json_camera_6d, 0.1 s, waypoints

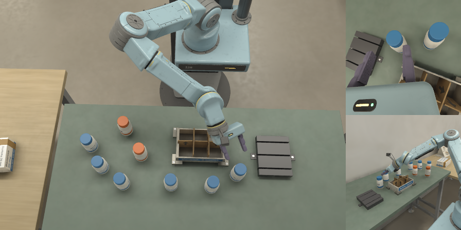R 182 133 1077, 38 90 23, -90 42 -16, 54. Camera 1194, -2 -39 -92
{"arm": {"position": [0.182, 0.133, 1.077], "rotation": [0.237, 0.150, -0.960, -0.896, 0.416, -0.156], "gripper": 0.054}}

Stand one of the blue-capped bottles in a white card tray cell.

{"arm": {"position": [0.206, 0.171, 1.067], "rotation": [0.351, 0.085, -0.932, -0.769, 0.595, -0.235], "gripper": 0.054}}
